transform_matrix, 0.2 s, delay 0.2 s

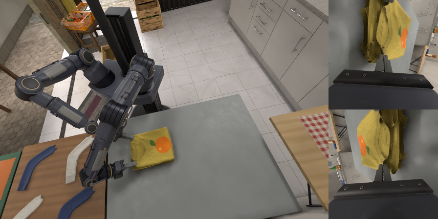R 378 181 85, -17 74 -65, 33 -58 -74, 2. L 511 254 85, -53 53 -66, -33 59 74, 2. Base. Camera 597 575 911, -46 -27 -85, -30 94 -14
right matrix: 0.928 0.329 -0.174 0.378 0.344 -0.583 0.736 0.181 0.141 -0.743 -0.654 0.085; gripper: 0.002
left matrix: -0.779 -0.327 -0.535 0.511 -0.611 0.587 0.531 0.254 0.140 0.741 -0.657 0.085; gripper: 0.002
base: 0.000 0.000 0.000

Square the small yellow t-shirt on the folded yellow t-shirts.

right matrix: 0.929 0.325 -0.177 0.379 0.342 -0.571 0.746 0.178 0.141 -0.754 -0.642 0.082; gripper: 0.000
left matrix: -0.779 -0.325 -0.537 0.512 -0.613 0.576 0.541 0.250 0.134 0.750 -0.648 0.082; gripper: 0.000
